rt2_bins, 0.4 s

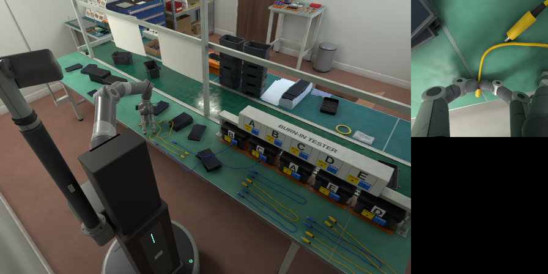R 546 -477 755, 6 24 -97, -93 36 4, 0, tips 0 -14 158, 30 125 157, 0 9 161, -30 123 158. Base. Camera -714 204 1868, 52 -53 -68, -73 -68 -3

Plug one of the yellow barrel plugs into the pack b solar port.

0 128 128 132 128 128 128 255 128 128 127 128 122 133 128 125 126 128 123 131 128 128 128
